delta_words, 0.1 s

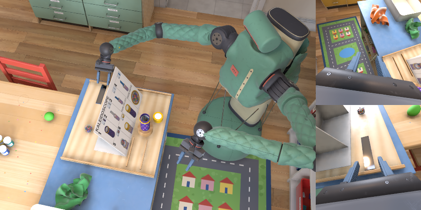R -319 1692 1136, -13 68 -72, -98 0 19, 54. L 149 1478 518, -39 76 -52, -76 6 65, 44. Base. Camera 1744, 1 87 50, 100 -2 0

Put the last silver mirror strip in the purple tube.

R left 1 down 16 near 5 tipaway 0 L right 0 tipaway 0 B500500500
